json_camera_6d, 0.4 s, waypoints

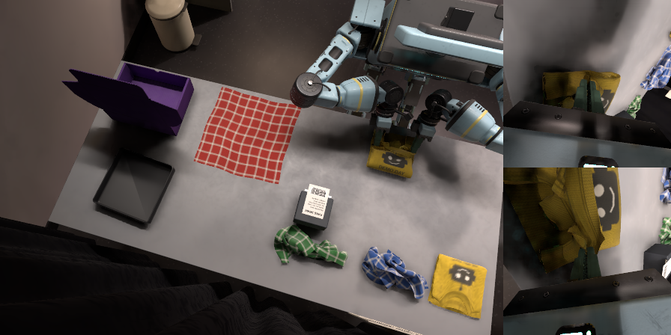R 488 -100 1380, -2 80 59, -24 57 -78, 4. L 625 -72 1364, -13 78 61, -25 57 -78, 4. Base. Camera 2142, -4 -30 -95
{"right": {"position": [0.488, -0.100, 1.380], "rotation": [0.971, 0.156, -0.183, -0.240, 0.573, -0.784], "gripper": 0.004}, "left": {"position": [0.625, -0.072, 1.364], "rotation": [0.960, 0.255, -0.117, -0.248, 0.573, -0.781], "gripper": 0.004}, "base": [0.000, 0.000, 0.000]}

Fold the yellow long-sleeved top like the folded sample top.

{"right": {"position": [0.488, -0.103, 1.383], "rotation": [0.970, 0.158, -0.186, -0.243, 0.594, -0.767], "gripper": 0.000}, "left": {"position": [0.626, -0.074, 1.366], "rotation": [0.962, 0.247, -0.116, -0.245, 0.593, -0.767], "gripper": 0.005}, "base": [0.000, 0.000, 0.000]}
